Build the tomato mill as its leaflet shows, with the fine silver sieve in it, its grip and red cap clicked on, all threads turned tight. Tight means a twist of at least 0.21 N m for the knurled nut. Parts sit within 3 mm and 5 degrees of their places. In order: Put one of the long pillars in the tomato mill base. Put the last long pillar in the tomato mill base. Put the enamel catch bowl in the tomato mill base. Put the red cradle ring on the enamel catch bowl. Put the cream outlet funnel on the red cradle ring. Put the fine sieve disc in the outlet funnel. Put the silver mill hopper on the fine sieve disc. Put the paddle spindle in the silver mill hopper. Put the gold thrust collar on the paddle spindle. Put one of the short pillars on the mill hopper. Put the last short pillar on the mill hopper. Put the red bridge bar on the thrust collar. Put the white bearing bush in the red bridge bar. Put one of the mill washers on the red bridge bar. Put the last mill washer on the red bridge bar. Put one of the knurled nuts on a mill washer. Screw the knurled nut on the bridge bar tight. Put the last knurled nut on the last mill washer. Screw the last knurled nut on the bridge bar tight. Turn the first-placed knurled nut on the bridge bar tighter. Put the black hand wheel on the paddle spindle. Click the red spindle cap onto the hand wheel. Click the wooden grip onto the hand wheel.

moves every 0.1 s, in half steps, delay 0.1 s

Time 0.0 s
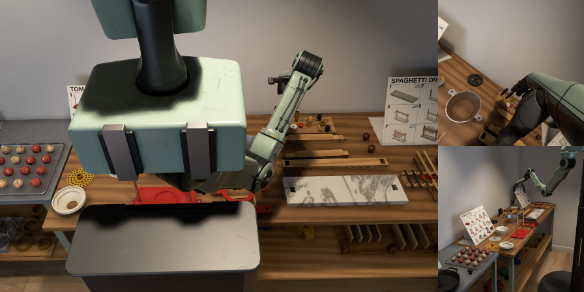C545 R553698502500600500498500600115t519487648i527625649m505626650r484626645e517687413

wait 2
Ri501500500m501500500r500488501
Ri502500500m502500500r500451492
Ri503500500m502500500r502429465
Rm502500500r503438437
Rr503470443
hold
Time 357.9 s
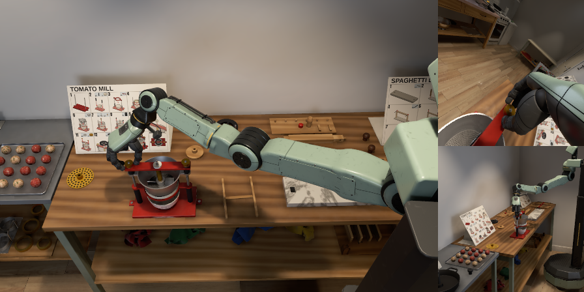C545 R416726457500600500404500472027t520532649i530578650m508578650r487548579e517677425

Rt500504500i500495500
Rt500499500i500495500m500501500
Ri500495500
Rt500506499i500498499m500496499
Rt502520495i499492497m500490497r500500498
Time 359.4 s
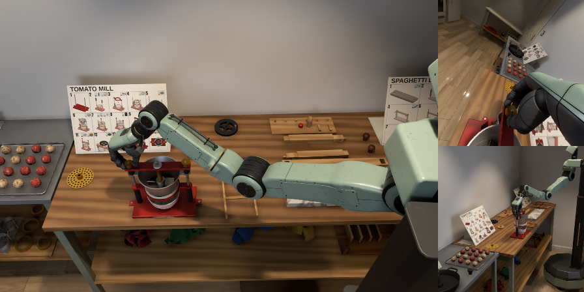C545 R416726456500600500409500541016t506537647i531567648m507577650r487550569e518697413

R501498509500532500500t523535487m499480491r500501498
hold
R504498512t512533487i498492497m499478490r500501499
hold
Rt507519494i499496498m500487495
Rt501502500i500500499m500499500
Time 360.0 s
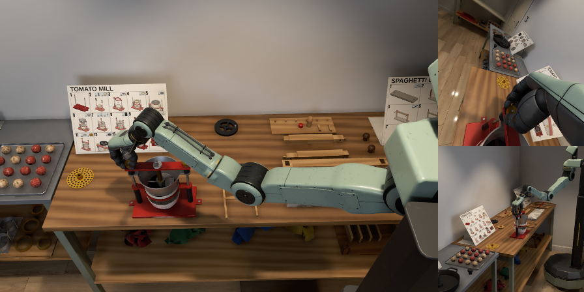C545 R415726456500600499415500552016t516537648i530566648m507578650r487551567e518697411

Rt500499500i500501500m500501500r500499500
hold
Ri499499500m500501500
Rt499501499i499499499m500501500
Rt499498499i499502499m500505500
Rt501495500i500511500m500506500r500499506
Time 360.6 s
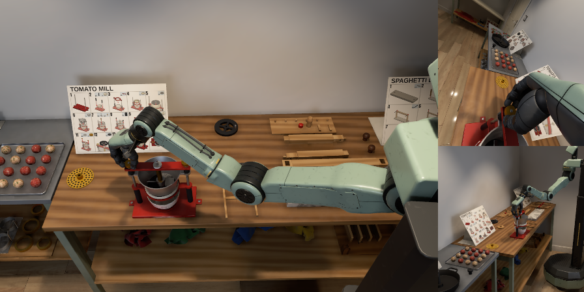C545 R416726457499600499415500553022t517534648i531570649m507579650r487550567e518697411

Rt502494501i500514501m501504500r500499508
Rt502497501i500514501m501500500r500500508
Ri500505501r500499507
Rt501501500i500500501
R499500497i500497501r500499503
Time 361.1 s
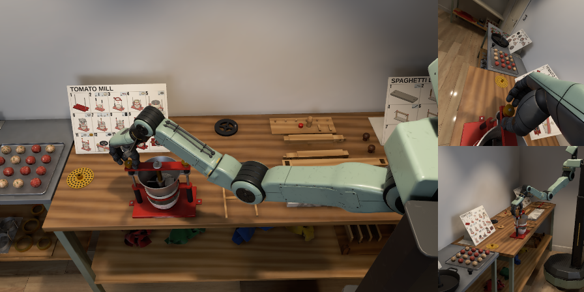C545 R416726458500600500415500553036t519529649i530585650m508583650r487549577e518697411

R500500500i500498500
hold
R502498501t500503500i500497500m500496500
Rt500505500i500495500m500494500
hold
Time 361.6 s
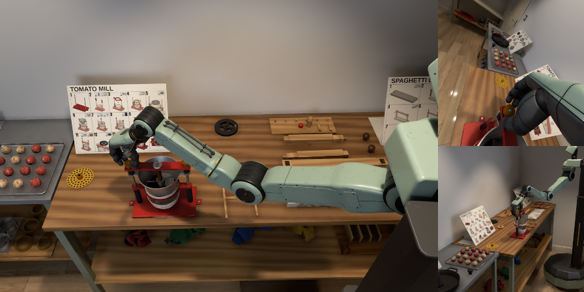C545 R416726458500600500415500553030t519531649i530580650m508580650r487548579e518697411

Rt500504500i500494500m500494500
Rt500501500i500495500m500494499
Rt500499500i500495500m500499499
Ri500494500
Rt500506498i500498499m500496498
Rt502520495i499492497m500489497r500500498
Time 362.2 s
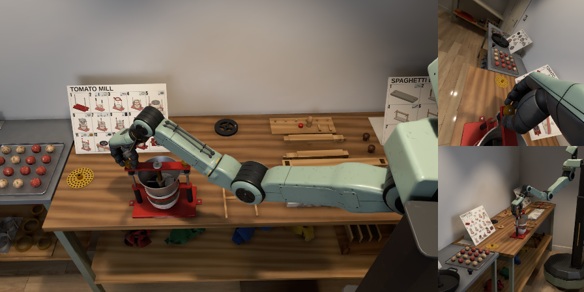C545 R416726458500600500415500553023t519533649i531573651m508576650r487548579e518697411

Rt503527492i498488495m499485495r500500496
R500498500500510500500
R500500500500530500500i498488496m499486494r500500496
R500500500500548500500t503528490i497487495m500485493r500500497
R500500500501562498500t505532488i497485494m500484492r500500497
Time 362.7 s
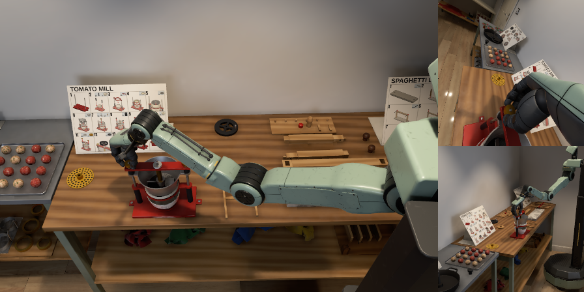C545 R416726457499600499428500570018t516536648i531571649m508575650r487549574e516697408

R501500503501568498500t509535486i497484494m499481491r500501497
R503498503503562499500t513535487i497485495r500501497
R505498504503552499500t517534487i497487495m498479491r500501497
R505498504500546500500t520534487m499478490r500501497
R506498502500538500500
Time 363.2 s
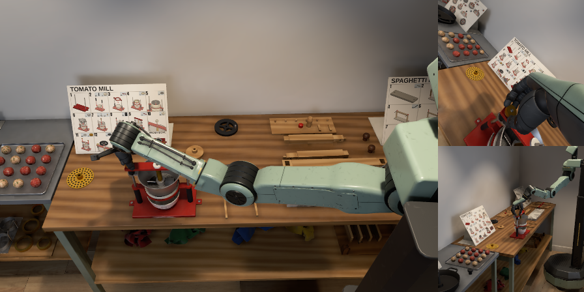C545 R415726458499600500474500596017t508536647i532568649m508576650r487550569e509684403

R504498501501522498500t522535487r500501498
R500498500t521535486i496485494m499481491r500502499
hold
Rt522536486m499482491
Rt514522494i497490497m500489496
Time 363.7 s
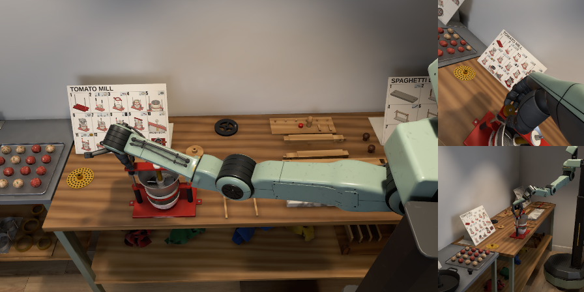C545 R416726458500600500483500598016t510537647i532570649m507573650r487552567e507680402

Rt502504499i499498499m501498499r500499500
Rt496500499i500501500m501500500
Rt495500499m500501500
Rt497500500i500501500
Rt498500500i500501500m500501500
